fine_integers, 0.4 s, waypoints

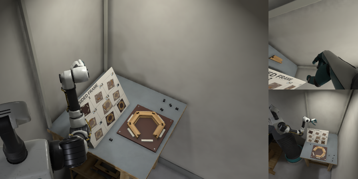R 554 -314 381, 44 -50 -75, 84 53 13, 28, tips 15 17 124, 15 76 125, 7 43 74, -10 40 66, -21 39 60. Base. Camera -589 -177 1390, 67 -26 -70, -29 -95 7
55446,-31360,38131,12238,21054,-2981,2757,1479,1724,12425,1451,7646,12530,653,4316,7391,-973,4025,6599,-2105,3912,5970,0,0,0

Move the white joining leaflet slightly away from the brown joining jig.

56855,-35333,28968,8258,22908,-7092,2803,1486,1726,12426,1447,7629,12531,653,4320,7405,-978,4020,6607,-2077,3916,5974,-8,-12,-1
